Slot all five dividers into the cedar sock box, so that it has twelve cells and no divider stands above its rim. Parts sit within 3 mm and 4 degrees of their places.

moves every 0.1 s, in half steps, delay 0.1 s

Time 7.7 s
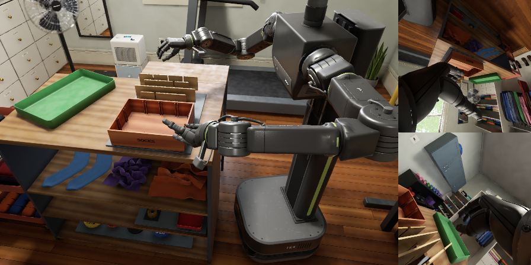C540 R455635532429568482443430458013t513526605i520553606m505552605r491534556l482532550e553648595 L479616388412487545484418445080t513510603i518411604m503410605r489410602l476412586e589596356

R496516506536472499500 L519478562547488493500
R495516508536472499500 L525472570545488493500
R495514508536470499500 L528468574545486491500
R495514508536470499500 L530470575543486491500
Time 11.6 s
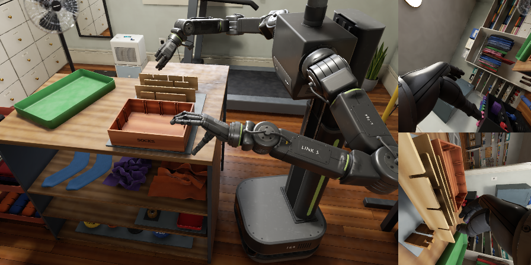C540 R451646536435576500491492401013t513526605i520553606m505552605r491534556l482532550e540625600 L487622387414549489549578461080t513510603i518411604m503410605r489410602l476412586e607629361

hold
hold
hold
L501504490514496495500
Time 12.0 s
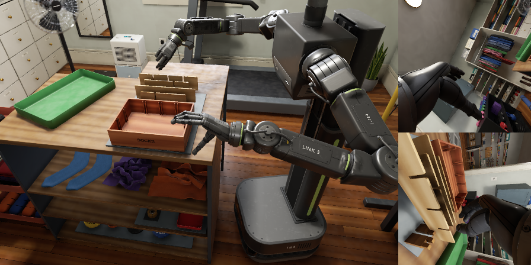C540 R451646536435576500491492401013t513526605i520553606m505552605r491534556l482532550e540625600 L487622387414549489549578461080t513510603i518411604m503410605r489410602l476412586e607629361

L500510478529492488500
L498514468539488483500
L499516466541488483500
L498516468539488485500
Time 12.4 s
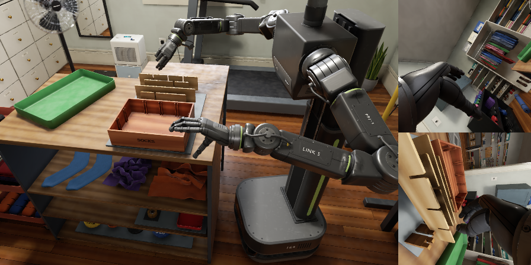C540 R451646536435576500491492401013t513526605i520553606m505552605r491534556l482532550e540625600 L487624383418557495557579479080t513510603i518411604m503410605r489410602l476412586e607628361

L500514472533490486500
L502510478527492488500
L501508484519494491500
L501504490510496495500
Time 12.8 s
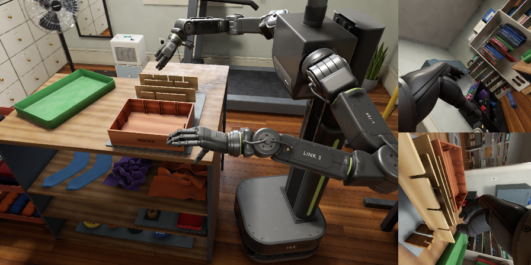C540 R451646536435576500491492401013t513526605i520553606m505552605r491534556l482532550e540625600 L486627379423564502564577496080t513510603i518411604m503410605r489410602l476412586e607627361

hold
hold
hold
R502516502
R500532502
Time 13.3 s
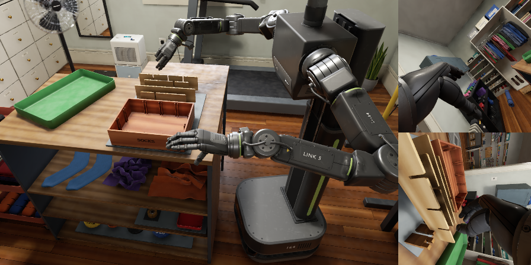C540 R451646536435576500491492401013t513526605i520553606m505552605r491534556l482532550e540626600 L486627378424564502564576498080t513510603i518411604m503410605r489410602l476412586e607627361

R500550502
R500556502
R502554502
R502546502
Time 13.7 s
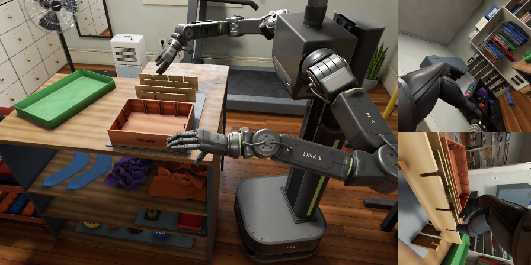C540 R451655536435576500491492401013t513526605i520553606m505552605r491534556l482532550e541629599 L486627378424564502564576498080t513510603i518411604m503410605r489410602l476412586e607627361

R502528500
hold
hold
hold
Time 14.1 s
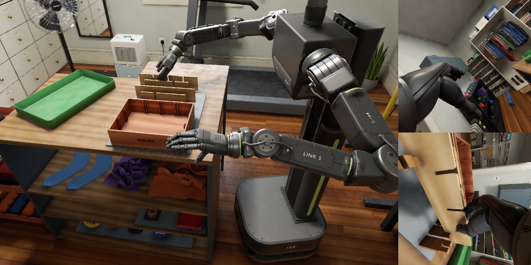C540 R451660536435576500491492401013t513526605i520553606m505552605r491534556l482532550e542630599 L486627378424564502564576498080t513510603i518411604m503410605r489410602l476412586e607627361

hold
Rt500506500i500494500m500495500
hold
Rt500506500i500494500m500494500
Rt500506500i500493500m500494500
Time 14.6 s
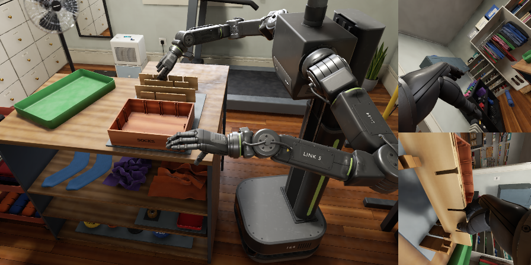C540 R451660536435576500491492401003t513531605i520547606m505547606r491534556l482532550e542630599 L486627378424564502564577498080t513510603i518411604m503410605r489410602l476412586e607627361

Rt500506500m500494500
Rt501508497i499496498m500497498r500500499
R502500502t502517492i498494496m499494495r500500497l500500498
Rt503523489i497491495m499492494l501500498
